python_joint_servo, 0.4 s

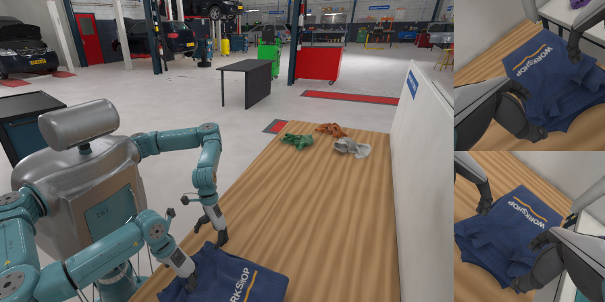R joints 95 30 -82 99 77 -85 72, 501 -72 958, -39 14 -91, 92 2 -39, 70, tips 15 5 125, 21 89 126, 4 90 125. L joints 109 32 -100 101 86 -72 75, 499 86 957, -39 -15 -91, -92 0 40, 70, tips 15 -4 124, 21 -89 125, 4 -89 125. Torso joints 262. Base. Camera 885 -444 1623, -43 78 -45, 88 47 -3
right.servo_j([1.662, 0.516, -1.426, 1.731, 1.340, -1.485, 1.261])
right.gripper.move(0.070)
right.move_thumb(0.015, 0.005, 0.125)
right.move_index(0.021, 0.089, 0.126)
right.move_middle(0.004, 0.090, 0.125)
left.servo_j([1.906, 0.556, -1.748, 1.760, 1.507, -1.261, 1.304])
left.gripper.move(0.070)
left.move_thumb(0.015, -0.004, 0.124)
left.move_index(0.021, -0.089, 0.125)
left.move_middle(0.004, -0.089, 0.125)
torso.move(0.262)
base.move(0.000, 0.000, 0.000)

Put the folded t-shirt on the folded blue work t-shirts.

right.servo_j([1.588, 0.481, -1.451, 1.623, 1.305, -1.409, 1.216])
right.gripper.move(0.069)
right.move_thumb(0.016, 0.005, 0.125)
right.move_index(0.021, 0.089, 0.125)
left.servo_j([1.813, 0.522, -1.764, 1.654, 1.481, -1.202, 1.265])
left.gripper.move(0.069)
left.move_thumb(0.015, -0.005, 0.124)
left.move_index(0.021, -0.090, 0.125)
